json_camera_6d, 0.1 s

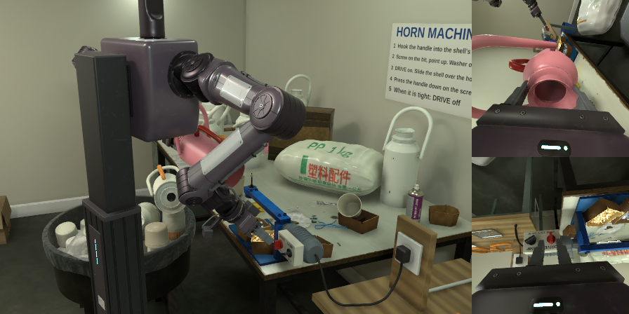R 81 217 1192, 66 60 46, -36 -28 89, 23. L -197 -59 1744, 69 46 -56, -20 87 46, 83. Base. Camera 712, 0 -95 -30
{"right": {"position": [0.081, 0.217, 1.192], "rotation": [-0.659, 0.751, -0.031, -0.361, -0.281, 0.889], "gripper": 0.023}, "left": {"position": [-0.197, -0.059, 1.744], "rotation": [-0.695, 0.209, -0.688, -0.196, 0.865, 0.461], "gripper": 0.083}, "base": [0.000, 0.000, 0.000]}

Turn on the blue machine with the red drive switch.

{"right": {"position": [0.086, 0.222, 1.196], "rotation": [-0.660, 0.751, -0.030, -0.361, -0.281, 0.889], "gripper": 0.023}, "left": {"position": [-0.197, -0.060, 1.744], "rotation": [-0.695, 0.208, -0.688, -0.191, 0.869, 0.456], "gripper": 0.073}, "base": [0.000, 0.000, 0.000]}
